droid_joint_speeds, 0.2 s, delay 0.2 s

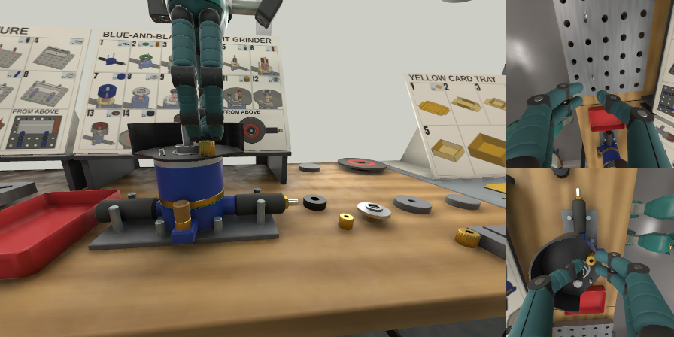R joints 118 38 -65 103 102 -99 -90, 406 20 138, -6 0 -100, -100 -4 6, 15, tips 0 -17 146, 12 15 147, -12 15 147. L joints 114 118 -74 113 -69 99 14, 373 452 195, 0 0 -100, 98 -17 0, 19, tips 0 19 145, 12 -18 146, -12 -18 147. Torso joints 393. Base. Head -6 16. Camera 190 -10 146, 96 -10 -27, -11 -99 0

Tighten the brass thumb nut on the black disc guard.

[-0.05, 0.00, -0.03, 0.05, -0.05, 0.04, 0.02, 0.87, 0.000, 0.000, 0.000, 0.000, 0.000, 0.000, 0.000, 0.000, 0.000, 0.00, 0.00, 0.00, 0.00, 0.00, 0.00, 0.00, 0.85, 0.000, 0.000, 0.000, 0.000, 0.000, 0.000, 0.000, 0.000, 0.000, 0.000, 0.000, 0.000, 0.00, 0.00, 0.00]
